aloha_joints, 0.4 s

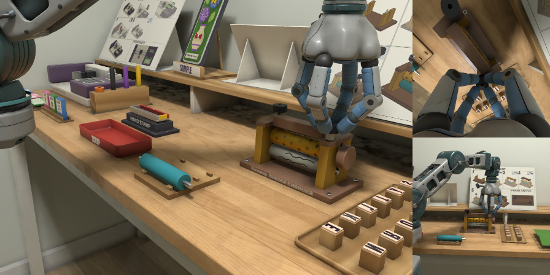R joints 12 30 48 48 -2 83 45, 605 -370 122, 0 0 -100, 8 -100 0, 20, tips 0 -19 156, 22 0 156, 0 20 155, -18 0 154. Torso joints 521. Base. Camera 87 -639 280, 65 69 -32, 73 -68 1
[0.210, 0.516, 0.843, 0.842, -0.028, 1.454, 0.791, 0.13, 0.000, -0.019, 0.156, 0.022, 0.000, 0.156, 0.000, 0.020, 0.155, -0.018, 0.000, 0.154, 0.521, 0.000, 0.000, 0.000]

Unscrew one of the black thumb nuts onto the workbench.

[0.264, 0.438, 0.816, 0.885, -0.018, 1.439, -0.109, 0.04, 0.000, -0.008, 0.151, 0.004, -0.001, 0.147, 0.000, 0.004, 0.147, -0.005, -0.001, 0.147, 0.521, 0.000, 0.000, 0.000]
